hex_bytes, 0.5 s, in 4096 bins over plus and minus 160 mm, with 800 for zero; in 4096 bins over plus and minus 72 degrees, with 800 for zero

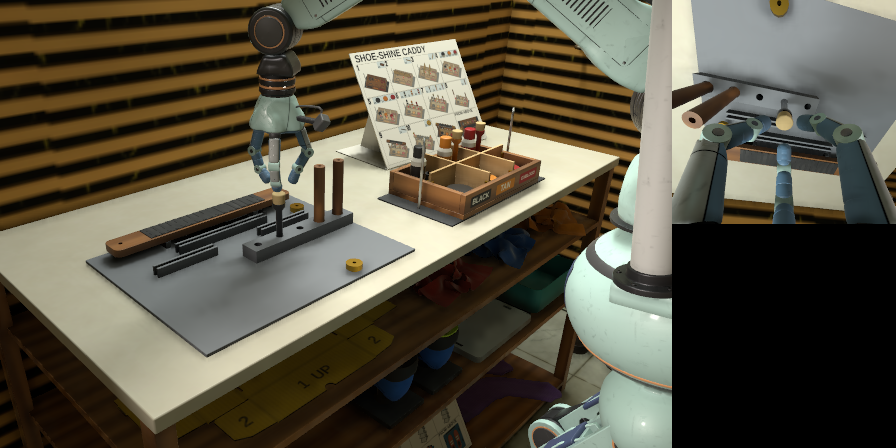R -93 384 1003, 0 100 0, -89 -1 -45, 35, tips 0 -26 147, 22 12 147, -22 13 147. Base. Camera 527, 1 43 91, 100 -2 0

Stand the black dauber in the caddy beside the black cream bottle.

7F480296D8008007F2C17800800800800800800800800800800800800
